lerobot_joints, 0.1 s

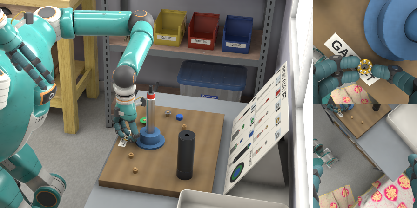R joints 107 131 -22 114 -37 105 -101, 272 -343 440, 37 24 -90, 75 -65 13, 126, tips 0 -75 146, 12 74 147, -12 74 147. L joints 115 41 -85 110 -93 79 49, 426 1 33, 3 0 -100, 71 -70 2, 15, tips 0 18 130, 12 -15 131, -12 -15 131. Torso joints 372. Base. Camera 760 -1385 1040, -14 84 -52, 98 18 2
{"right_j1.pos": 107.0, "right_j2.pos": 131.1, "right_j3.pos": -22.0, "right_j4.pos": 113.7, "right_j5.pos": -37.3, "right_j6.pos": 105.0, "right_j7.pos": -101.5, "right_grip.pos": 100, "right_thumb_x.pos": 0.0, "right_thumb_y.pos": -74.9, "right_thumb_z.pos": 145.6, "right_index_x.pos": 11.5, "right_index_y.pos": 73.6, "right_index_z.pos": 146.7, "right_middle_x.pos": -11.5, "right_middle_y.pos": 73.6, "right_middle_z.pos": 146.7, "left_j1.pos": 114.7, "left_j2.pos": 41.0, "left_j3.pos": -85.0, "left_j4.pos": 109.8, "left_j5.pos": -93.0, "left_j6.pos": 79.4, "left_j7.pos": 49.5, "left_grip.pos": 12, "left_thumb_x.pos": 0.0, "left_thumb_y.pos": 17.5, "left_thumb_z.pos": 129.5, "left_index_x.pos": 11.5, "left_index_y.pos": -15.0, "left_index_z.pos": 130.6, "left_middle_x.pos": -11.5, "left_middle_y.pos": -14.7, "left_middle_z.pos": 130.6, "t1.pos": 372.5, "forward.pos": 0.0, "left.pos": 0.0, "turn_left.pos": 0.0}

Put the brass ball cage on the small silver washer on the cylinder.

{"right_j1.pos": 107.1, "right_j2.pos": 131.1, "right_j3.pos": -22.2, "right_j4.pos": 113.8, "right_j5.pos": -37.3, "right_j6.pos": 104.9, "right_j7.pos": -101.5, "right_grip.pos": 100, "right_thumb_x.pos": 0.0, "right_thumb_y.pos": -74.9, "right_thumb_z.pos": 145.6, "right_index_x.pos": 11.5, "right_index_y.pos": 73.6, "right_index_z.pos": 146.8, "right_middle_x.pos": -11.5, "right_middle_y.pos": 73.6, "right_middle_z.pos": 146.8, "left_j1.pos": 116.9, "left_j2.pos": 41.8, "left_j3.pos": -84.6, "left_j4.pos": 110.2, "left_j5.pos": -90.5, "left_j6.pos": 79.9, "left_j7.pos": 49.3, "left_grip.pos": 0, "left_thumb_x.pos": 0.0, "left_thumb_y.pos": 15.1, "left_thumb_z.pos": 127.7, "left_index_x.pos": 11.5, "left_index_y.pos": -12.2, "left_index_z.pos": 129.4, "left_middle_x.pos": -11.5, "left_middle_y.pos": -12.1, "left_middle_z.pos": 129.4, "t1.pos": 373.0, "forward.pos": 0.0, "left.pos": 0.0, "turn_left.pos": 0.0}
